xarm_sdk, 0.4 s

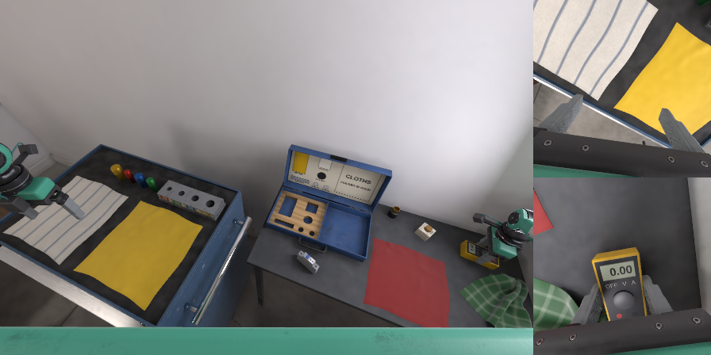R 457 -762 35, -1 -1 -100, 86 -50 0, 55. L 441 543 322, 0 0 -100, 0 -100 0, 110. Base. Head 0 49. Camera 132 -1 827, 65 0 -76, 0 -100 0
right.set_servo_cartesian([456.8, -762.1, 34.5, -179.7, 0.7, 59.7])
right.set_gripper_position(427)
left.set_servo_cartesian([440.6, 543.2, 322.3, 180.0, 0.2, 0.0])
left.set_gripper_position(850)
base.move(0.0, 0.0, 0.0)
head.move(0.1, 49.3)

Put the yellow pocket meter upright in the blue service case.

right.set_servo_cartesian([454.9, -709.9, 89.4, -180.3, 0.6, 54.0])
right.set_gripper_position(350)
left.set_servo_cartesian([440.1, 543.0, 322.7, 180.0, 0.1, 0.0])
base.move(0.0, 0.1, 0.0)
head.move(0.2, 49.2)
